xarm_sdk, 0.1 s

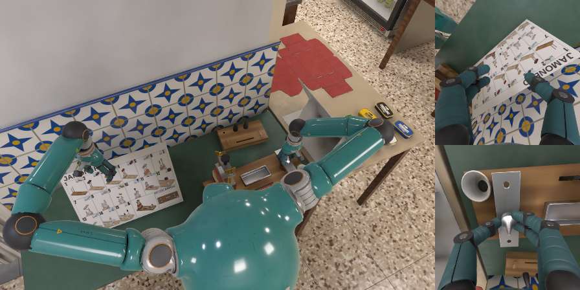R 285 -417 93, 0 0 -100, 0 100 0, 16, tips 0 -17 144, 12 14 145, -12 17 146. L 392 332 342, 0 0 -100, 68 73 0, 59, tips 0 39 145, 12 -38 147, -12 -38 147. Base. Camera -306 183 1336, 53 -23 -82, -41 -91 -1
right.set_servo_cartesian([285.5, -416.8, 92.6, 179.8, 0.2, -179.9])
right.set_gripper_position(105)
right.move_thumb(0.0, -17.1, 144.0)
right.move_index(11.5, 13.8, 144.6)
right.move_middle(-11.5, 17.4, 146.1)
left.set_servo_cartesian([391.9, 331.5, 342.4, -179.9, 0.0, 137.1])
left.set_gripper_position(400)
left.move_thumb(0.0, 38.6, 145.3)
left.move_index(11.5, -37.6, 146.6)
left.move_middle(-11.5, -38.2, 146.7)
base.move(0.0, 0.0, 0.0)

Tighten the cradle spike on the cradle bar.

right.set_servo_cartesian([287.1, -415.9, 94.1, 180.0, 0.6, -180.4])
right.set_gripper_position(4)
right.move_thumb(0.0, -2.1, 137.5)
right.move_index(11.5, 5.3, 141.6)
right.move_middle(-11.5, 3.4, 141.1)
left.set_servo_cartesian([392.2, 331.7, 342.2, -179.9, 0.0, 137.1])
left.set_gripper_position(401)
left.move_thumb(0.0, 39.3, 145.3)
left.move_index(11.5, -38.2, 146.6)
left.move_middle(-11.5, -38.6, 146.6)
base.move(0.1, 0.1, 0.0)
